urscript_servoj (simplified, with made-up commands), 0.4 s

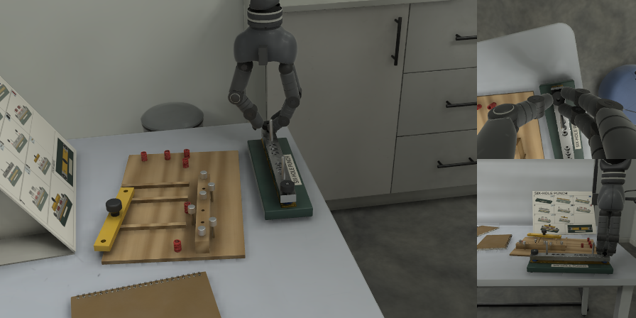R joints 115 25 -122 106 -64 16 -20, 741 -97 70, -1 0 -100, -99 -14 0, 10, tips 0 -17 176, 15 16 177, -15 14 177. Torso joints 451. Camera 504 907 553, 25 -84 -48, -96 -26 -3
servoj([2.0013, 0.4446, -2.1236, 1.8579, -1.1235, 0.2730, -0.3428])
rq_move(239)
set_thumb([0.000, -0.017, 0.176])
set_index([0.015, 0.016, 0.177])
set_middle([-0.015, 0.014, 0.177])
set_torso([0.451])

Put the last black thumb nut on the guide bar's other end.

servoj([1.9794, 0.4564, -2.0916, 1.8534, -1.1533, 0.2615, -0.1026])
rq_move(255)
set_thumb([0.000, -0.008, 0.172])
set_index([0.015, 0.007, 0.174])
set_middle([-0.015, 0.008, 0.175])
